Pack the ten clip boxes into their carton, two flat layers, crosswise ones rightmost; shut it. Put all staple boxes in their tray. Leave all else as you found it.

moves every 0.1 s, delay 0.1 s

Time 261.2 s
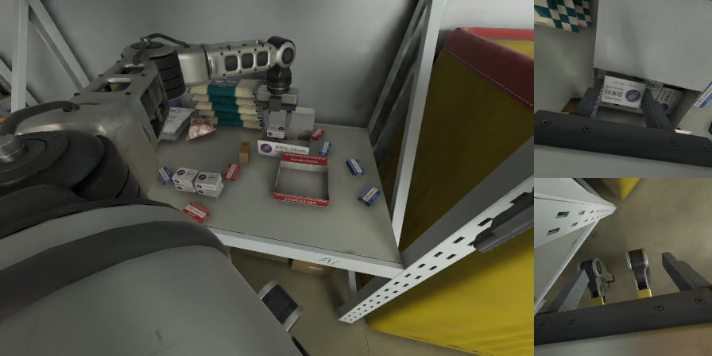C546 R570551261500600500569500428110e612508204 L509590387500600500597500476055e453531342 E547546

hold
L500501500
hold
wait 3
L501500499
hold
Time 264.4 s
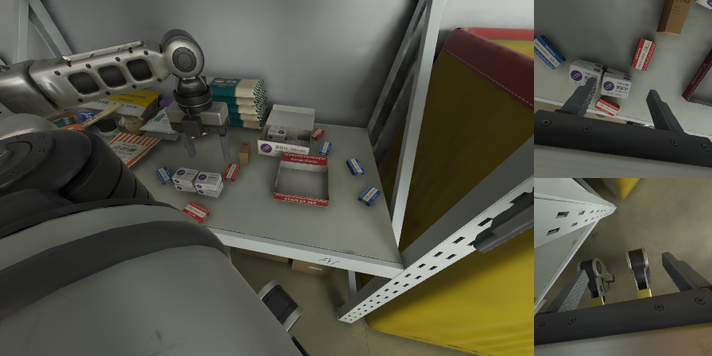C546 R570551261500600500569500428110e612508204 L466578340501600501599500487075e402532308 E547546

hold
hold
L489501494502502500484
L478502487504505500461
L471502484504506499500e482507457
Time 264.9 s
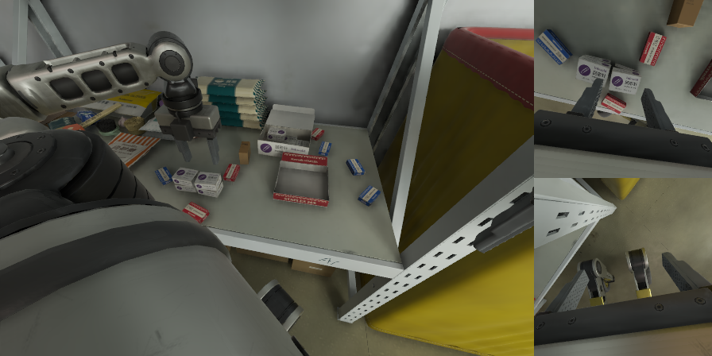C546 R566550265500600500568500427110e607507208 L459578342500600502599500484045e396531310 E547546

L470504483504506499485e483509451
L472509484505505499500e488508451
L477515487504505499500e493506457
L486524493e496503472
L495531498e499501490
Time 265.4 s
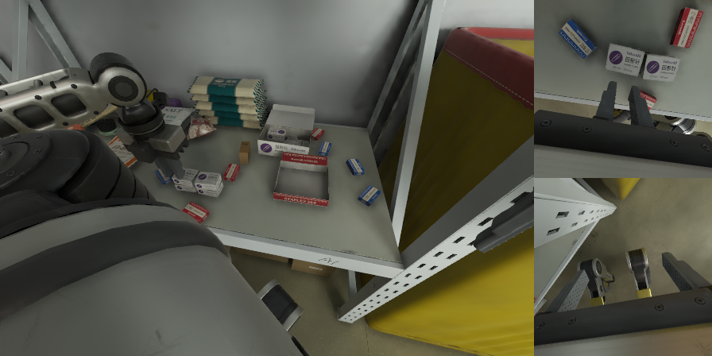C546 R570551261500600500569500428110e612508204 L448584329503599510597500475020e392536279 E547546

L499532500e500500499
L500529500e500501501
L501521503
L502512507
L503505510
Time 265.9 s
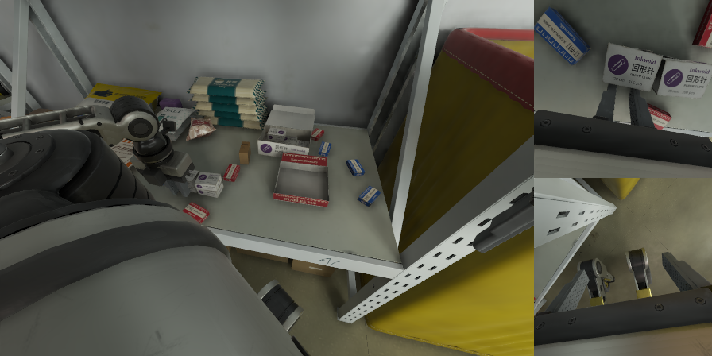C546 R570551261500600500569500428110e612508204 L447599330503600509597500475020e392537277 E547546

L504501513
L504500515
L504500516
L504500515
L504499513e503503512
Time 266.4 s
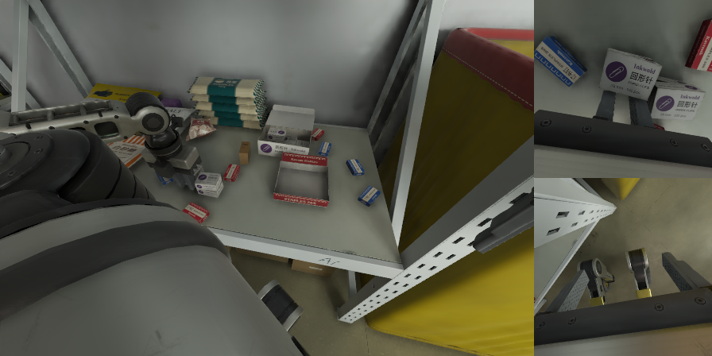C546 R570551261500600500569500428110e612508204 L449600337503600509597500475020e393536285 E547546

L502499508
hold
hold
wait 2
L499500497
L499499496
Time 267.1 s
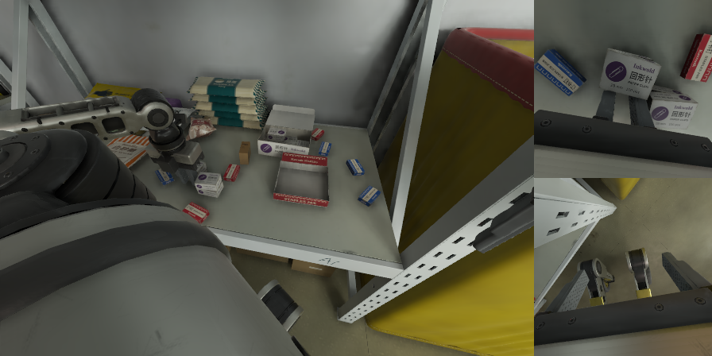C546 R570551261500600500569500428110e612508204 L450599340503600509597500475020e394537288 E547546

L499494497
L500486499
L500472500
L500461501500500501521e501501503
L502456507498500501500e504500515
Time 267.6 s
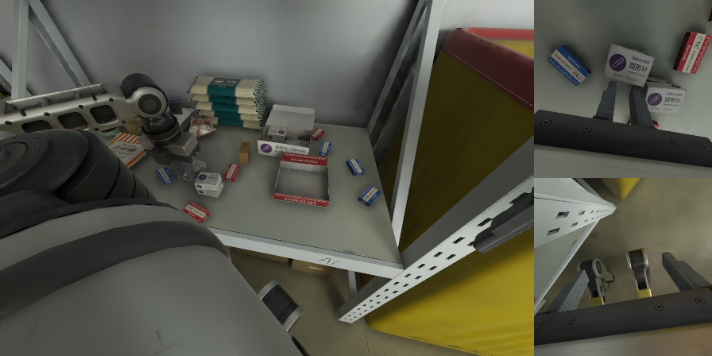C546 R570551261500600500569500428110e612508204 L450590339503600510597500475020e394536287 E547546

L504460514495500501540e508497527
L505483519493500502527e510496531
L506505520493500502500
L503510513
hold
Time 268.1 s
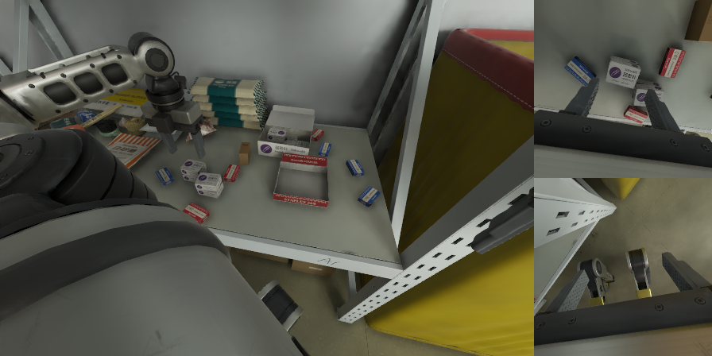C546 R570552261500600500569500428110e612508204 L452581347500600500597500475069e398536299 E547546

hold
hold
L500511500500502500500
L500521499500504500500
L499525499500504500500
L499523499500503500500
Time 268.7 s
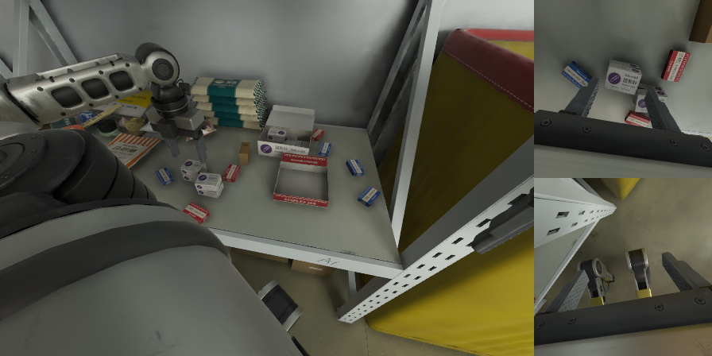C546 R570551261500600500569500428110e612508204 L452586347500600500596500472069e398535300 E547546

L500517500
L500510500
L500504500
hold
hold
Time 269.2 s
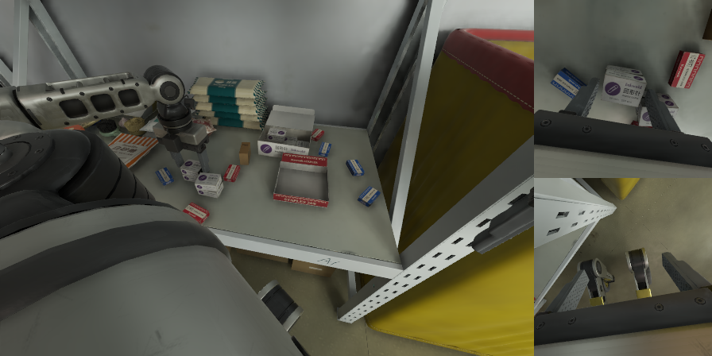C546 R570551261500600500569500428110e612508204 L452593347500600500595500470069e398534299 E547546

L500500500500501500494
hold
L500500500500500500500
hold
L500500500500500500494
hold
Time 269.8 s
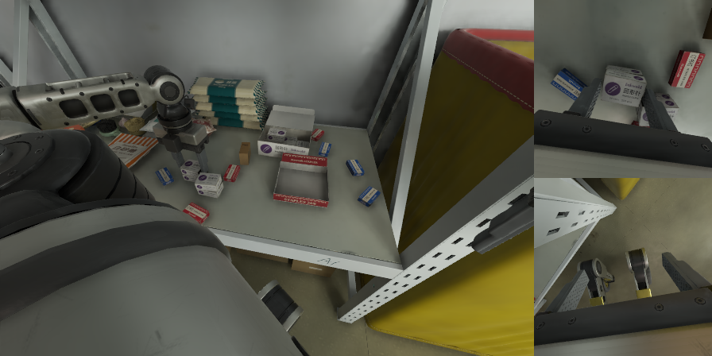C546 R570551261500600500569500428110e612508204 L452593347500600500595500469063e398534299 E547546

L500500500500500500495
hold
hold
hold
L500488500
L501474500e500505500
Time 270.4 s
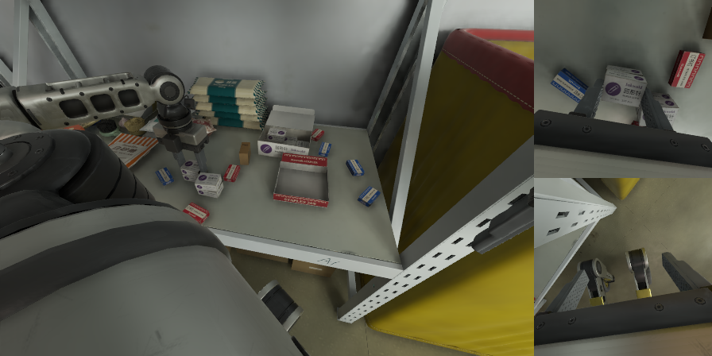C546 R570551261500600500569500428110e612508204 L452593347500600500595500469055e398534299 E547546

L503462501
L506457503
L519463510500499500500
L533475516
L542488520500499500500
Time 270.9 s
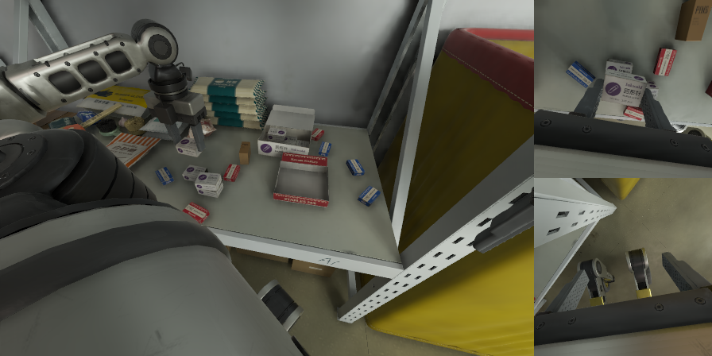C546 R570551261500600500569500428110e612508204 L455574349500600500595500470055e400534305 E547546

L545496522500499500500
L547500522500499500500
L547500522500498500500
L546500522
L546500522501499499500
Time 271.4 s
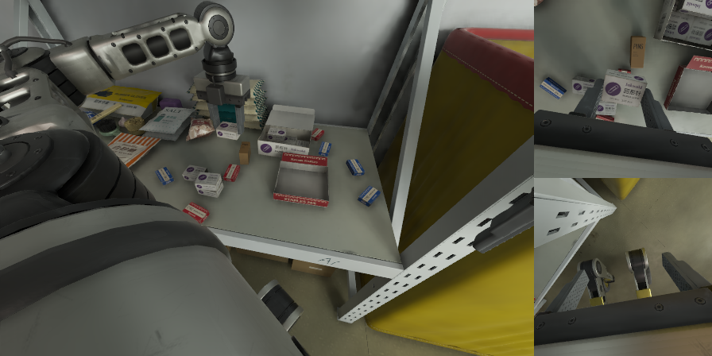C546 R570551261500600500569500428110e612508204 L480571361499600499596500472055e418529326 E547546

L546500523501499499500
L546500523501499500500e545492521
L546500522501499500500
L546500522501498500500
L545504522
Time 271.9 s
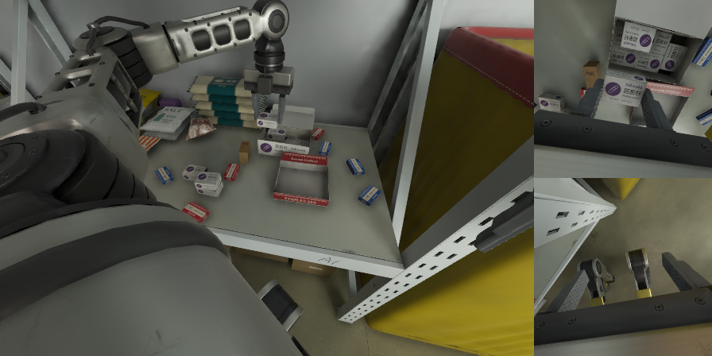C546 R570551261500600500569500428110e612507204 L505571373500600500597500474055e442525340 E547546

L542509521
L531520515501499499500
L517527509
L506520505
hold
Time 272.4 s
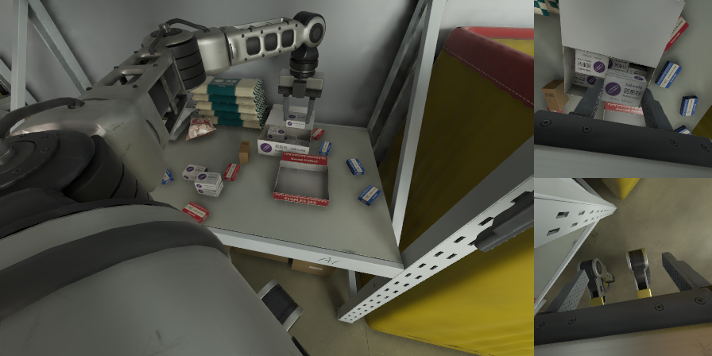C546 R566549266500600500568500427110e607506208 L521577387500600500597500476055e460526349 E547546

hold
hold
hold
hold
L500510500
L500520500
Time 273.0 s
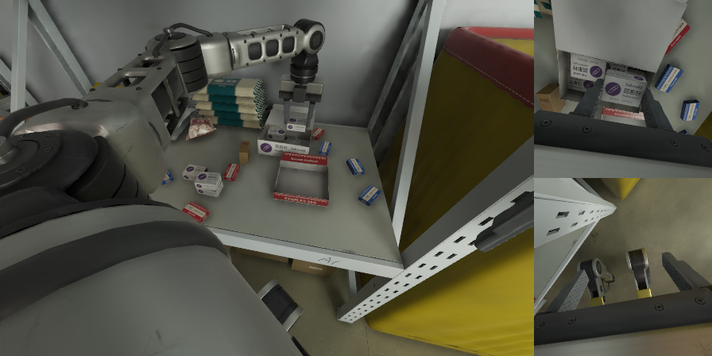C546 R570550261500600500569500428110e612507204 L524580383500600500597500476055e463528343 E547546

L497520501
L494513502
L490507504
L488502506
L491500505
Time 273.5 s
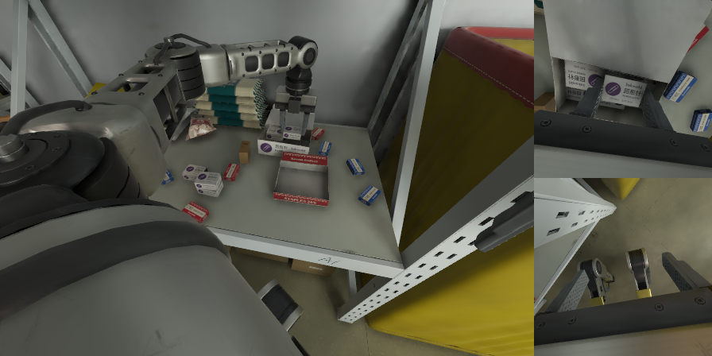C546 R570550261500600500569500428110e612507204 L521588384500600500597500476055e462531343 E547546

L496500502
L505500499e505496501
L511501497
L510503497
L503508499
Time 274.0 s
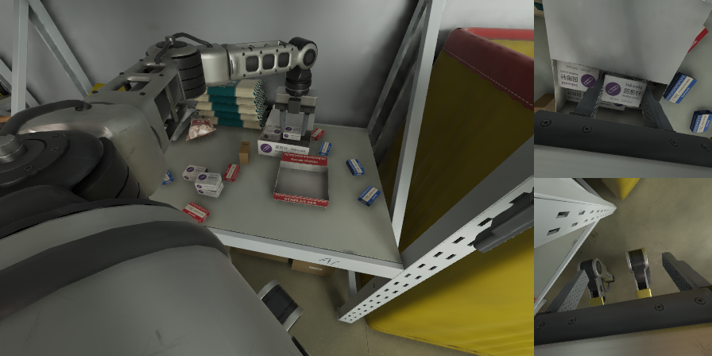C546 R570551261500600500569500428110e612508204 L523589384500600500597500476055e462531343 E547546

L501508500
L501507500
hold
hold
hold
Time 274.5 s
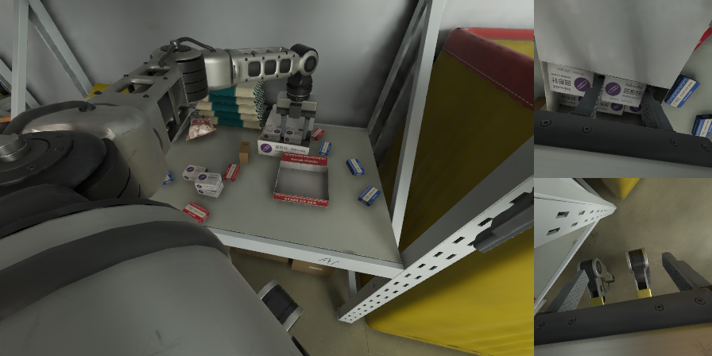C546 R570551261500600500569500428110e612508204 L523592384500600500597500476055e463532343 E547546

L500500500500501500510
L500500500500501500505
hold
hold
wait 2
L500498500501500507500
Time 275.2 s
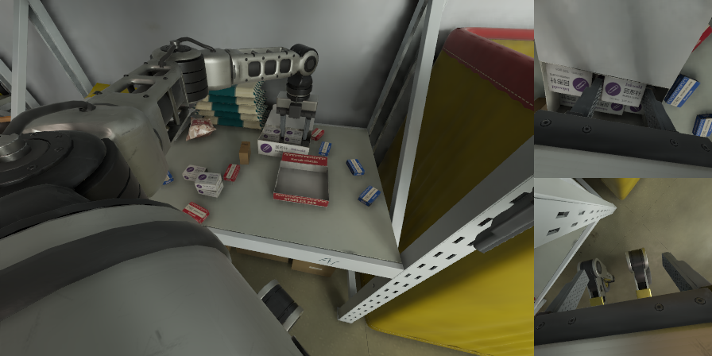C546 R570551261500600500569500428110e612508204 L523592384500600500597500476060e463532343 E547546

L500495500503500513500
L501493500504500513500
L499495501503499511500
L498498501
L495500501
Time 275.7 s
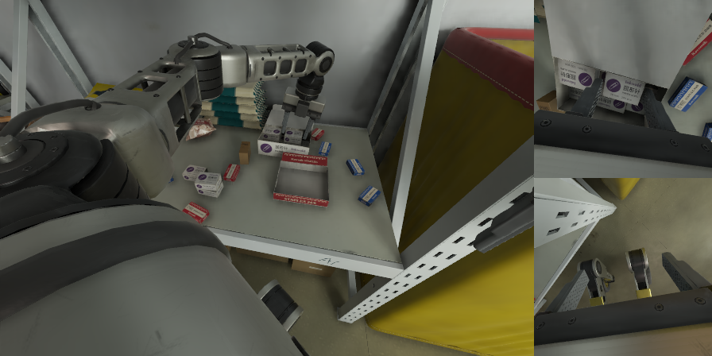C546 R570551261500600500569500428110e612508204 L523590384482598504595518476060e472531343 E547546

L492500502
L491500502
L492500502
L494500502
L496500501
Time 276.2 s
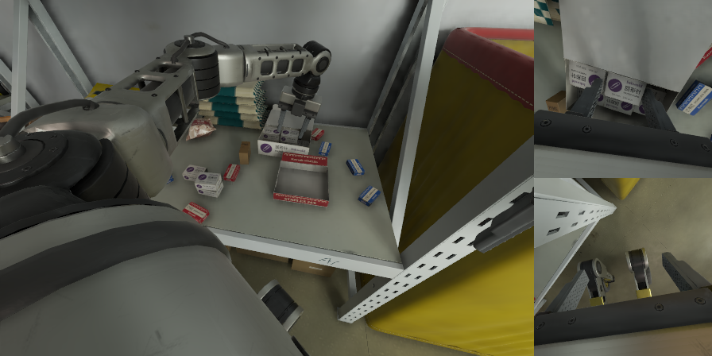C546 R570551261500600500569500428110e612508204 L519590385481598505595519477060e469530343 E547546

hold
hold
hold
L502500500
L504499499
L503492499
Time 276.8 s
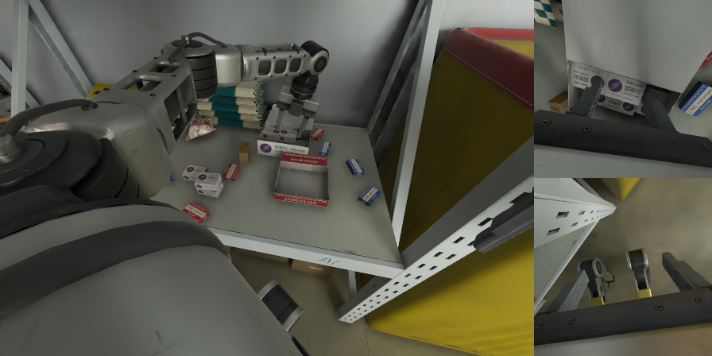C546 R570551261500600500569500428110e612508204 L519590385481598505595519477060e469530343 E547546

L499483498
L490473491
L481468482499499498500
L470477472499498497500e453489496
L462491466499498496503
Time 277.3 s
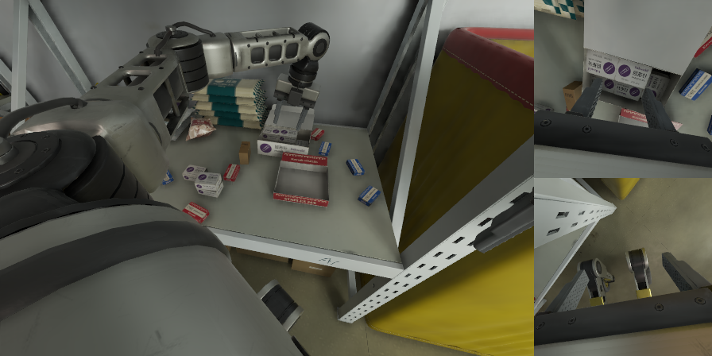C546 R566550266500600500568500427110e607507208 L513578386482598504595518476060e459526349 E547546

L459499463499497496500
L459501462498497496500
L459501462498498496500
L458501463498498496500
L458501462498497496500
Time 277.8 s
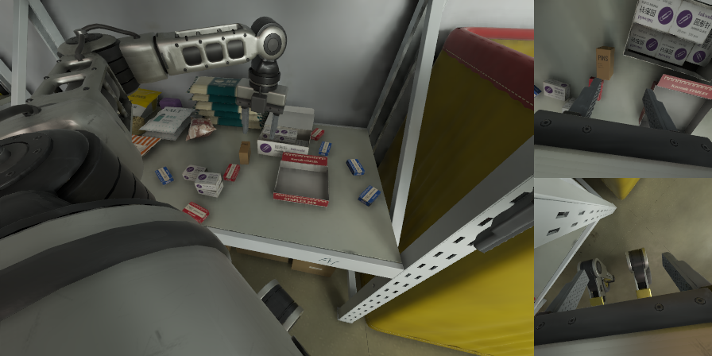C546 R570551261500600500569500428110e612508204 L494577361490599503598510481063e432528335 E547546

L459501462498497496506
L459501463499497496500
L460502464499498496500e459510453
L466507469499498497500e467511456
L474511476499498498500
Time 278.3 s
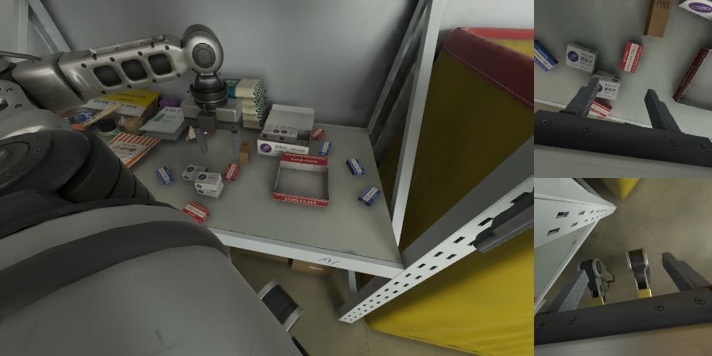C546 R570551261500600500569500428110e612508204 L471577341498600501599502486069e406532314 E547546

L486508486
L495503495499500500500
hold
hold
hold
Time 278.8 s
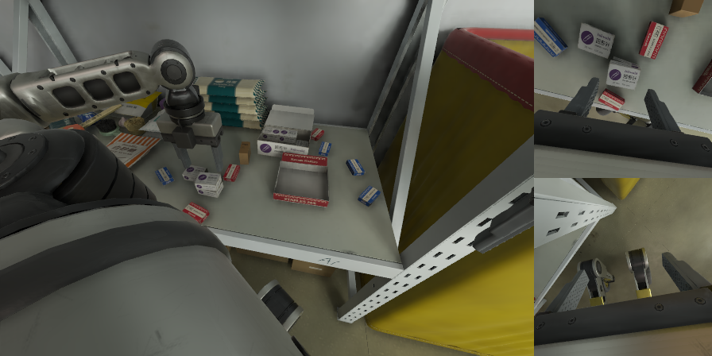C546 R570551261500600500569500428110e612508204 L464581334500600500599500487069e400534303 E547546

hold
L500511501
L500521501
L500525500
L500523500
L500517500
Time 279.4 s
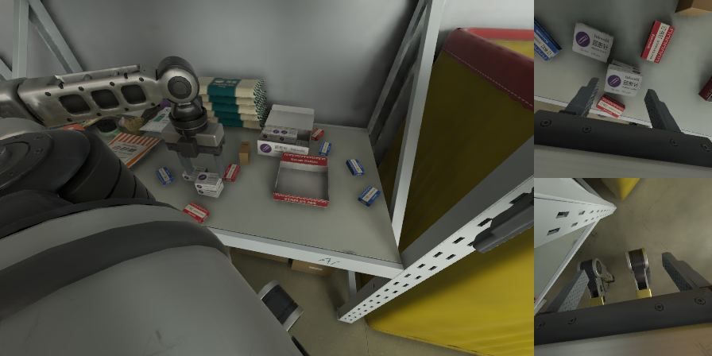C546 R570551261500600500569500428110e612508204 L464588335500600500599500487069e400533303 E547546

L500510500
L500504500
hold
hold
L500500500500500500494
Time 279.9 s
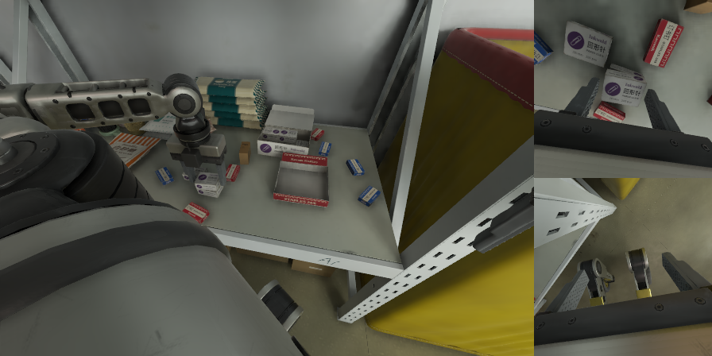C546 R570551261500600500569500428110e612508204 L464593335500600500599500487069e400533303 E547546

hold
L500500500500500500494
hold
L500500500500500500495
hold
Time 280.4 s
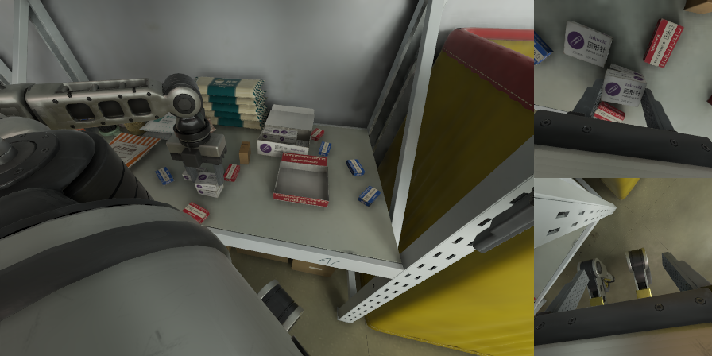C546 R570551261500600500569500428110e612508204 L464593335500600500599500487055e400533303 E547546

hold
hold
L505485505e503503506
L511472511500501500500e509505515
L523476523500502500500
L534487534500503500500
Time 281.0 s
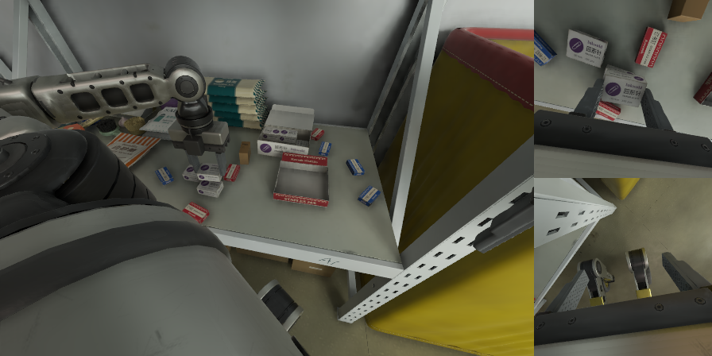C546 R570551261500600500569500428110e612508204 L468585338500600500599500486055e401534306 E547546

L539494539500503500500
L540495540500503500500
L540496540501503500500
L540497540501503499500
L540497540501503499500
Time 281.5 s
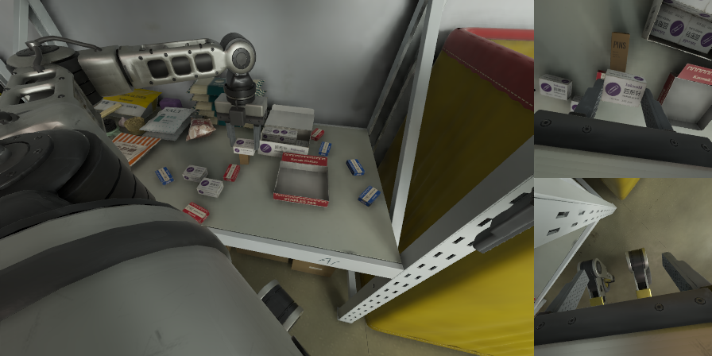C546 R570551261500600500569500428110e612508204 L489582359499600499598500481055e421529329 E547546

L539497539501503500500
L532497533501503500500e540495517
L523498525e530495511
L512498514501501499500e515497505
hold
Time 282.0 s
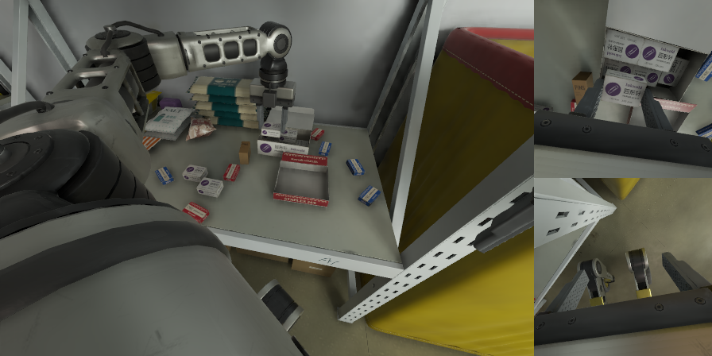C546 R570551261500600500569500428110e612508204 L506580376500600500597500476055e443527340 E547546

hold
hold
L500511500
L501522500
L501525500
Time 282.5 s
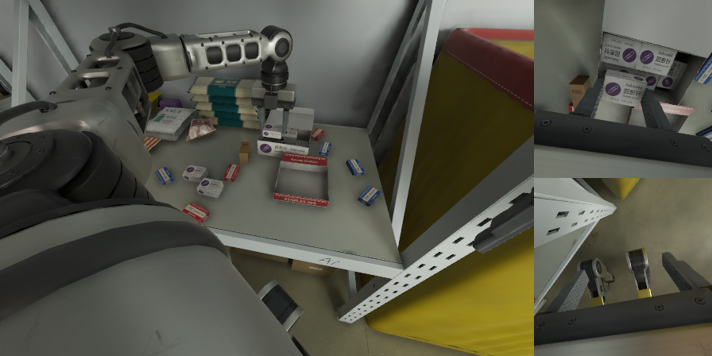C546 R570551261500600500569500428110e612508204 L506584377500600500597500476055e444527340 E547546

L501520501
L501514501
L500509500
L500504500
hold
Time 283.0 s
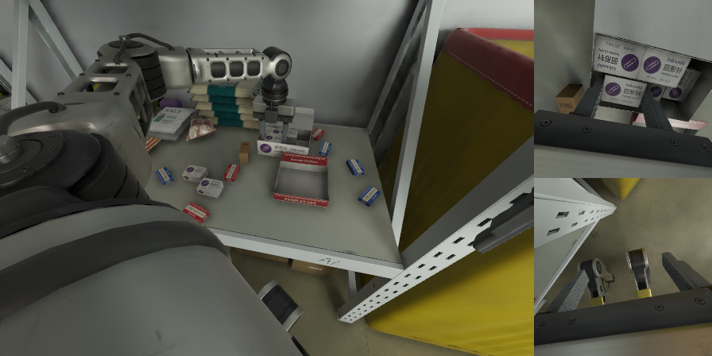C546 R570551261500600500569500428110e612508204 L507592377500600500597500476055e445530340 E547546

hold
L500500500500500500510
L500500500500500500505
hold
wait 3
L499488500
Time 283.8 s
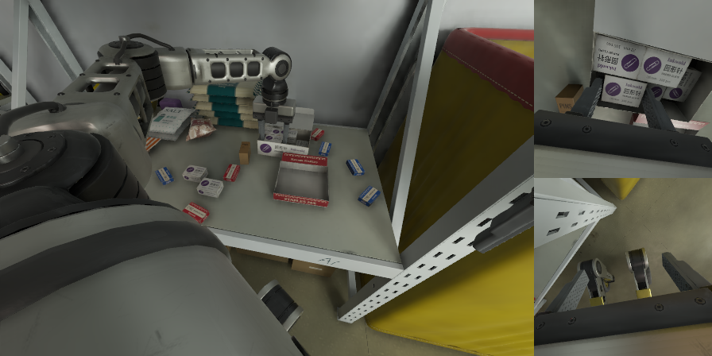C546 R570551261500600500569500428110e612508204 L507592377500600500597500476060e445530340 E547546

L497476497
L487475487500499500500
L475483475500498501500
L468493468500497500500
L465501465499497500503
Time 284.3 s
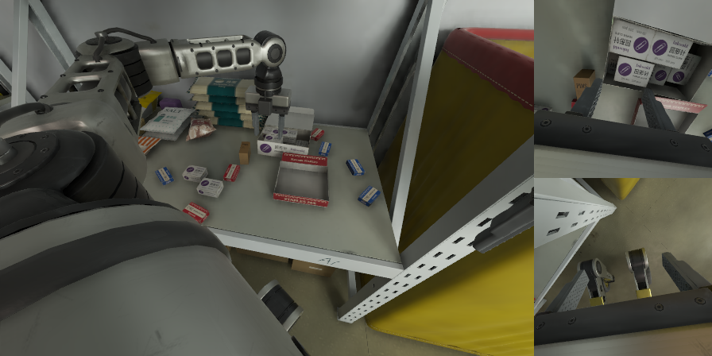C546 R566550266500600500568500427110e608507208 L498582376500600500597500476060e434527343 E547546

L464504464499497500500
L464504464499497500500
L464504463499497500500
L464504463499498500506e464507466
Re500502500 L464504464500498500500e466509462
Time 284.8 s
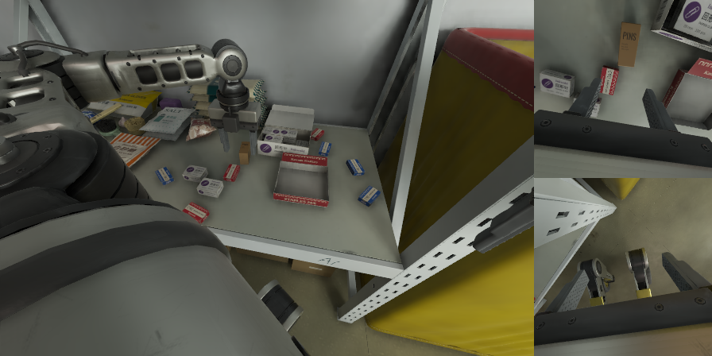C546 R570551261500600500569500428110e612508204 L482584352500600500599500483063e415530324 E547546

L465504465500497501500e469509460
L472503471
L479503479499499500500
L489502489499499500500
hold
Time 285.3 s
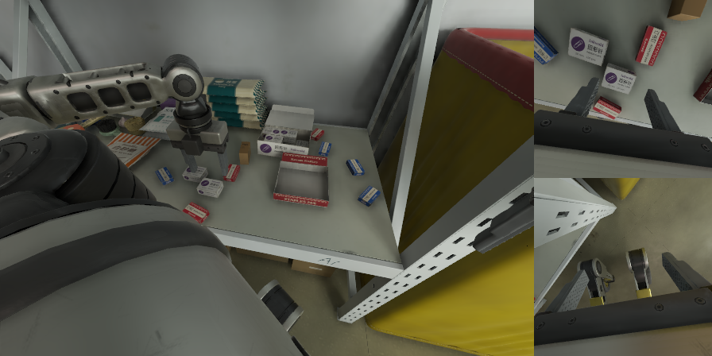C546 R570551261500600500569500428110e612508204 L465586335500600501599500486069e400534304 E547546

L500500500
hold
hold
hold
L500507500500506500500
L500514500500512500500
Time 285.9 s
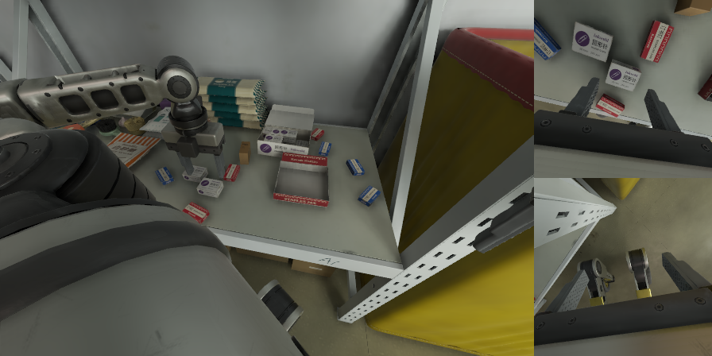C546 R570551261500600500569500428110e612508204 L465586335500600500599500486069e400534303 E547546

L500522500500509500500
L500527500500504500500
L500522500
L500513499
L500506500
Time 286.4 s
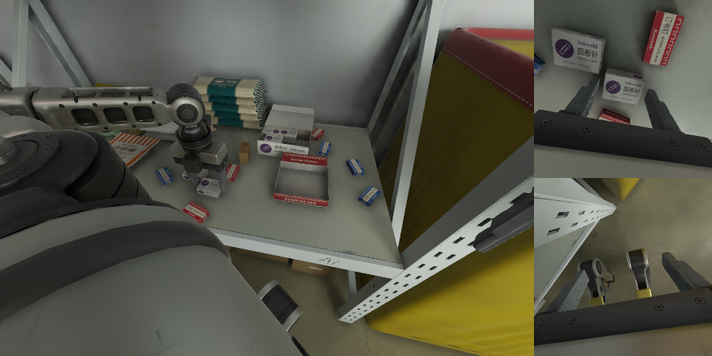C546 R570551261500600500569500428110e612508204 L465598335500600500597500475069e400532304 E547546

L500502500
hold
hold
L500500500500500500494
hold
L500500500500500500494
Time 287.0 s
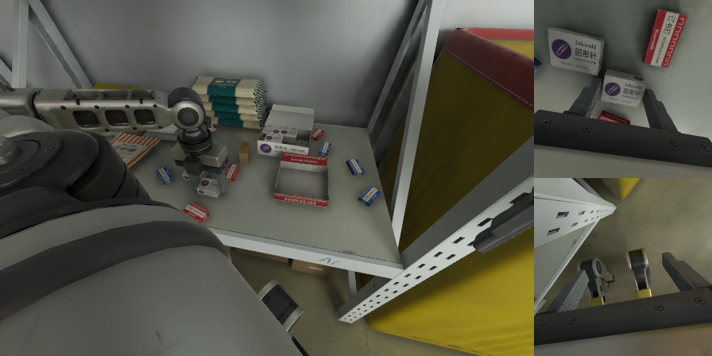C546 R570551261500600500569500428110e612508204 L465599335500600500597500475063e400532304 E547546

hold
L500500500500500500495
hold
hold
hold
L500487500
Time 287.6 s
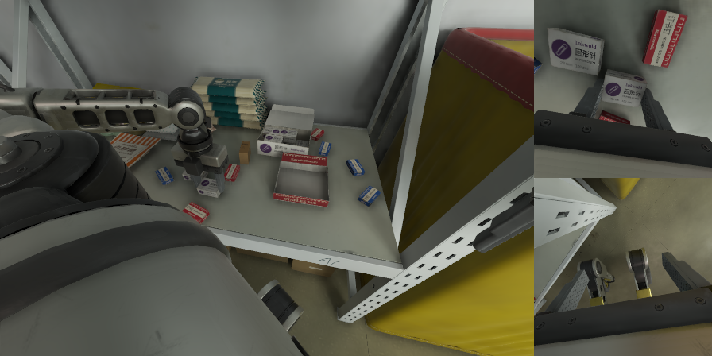C546 R570551261500600500569500428110e612508204 L465599335500600500597500475055e400532304 E547546

L502474501e500505499
L511467507
L521468514
L532478521
L539490527
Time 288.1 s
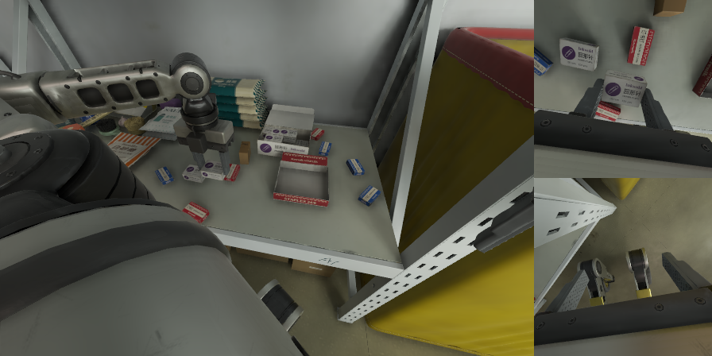C546 R570551261500600500569500428110e612508204 L471585339500600500597500475055e403533309 E547546

L543497529
L543497529
L543497529
L543498529
L543498529501499499500e543493523
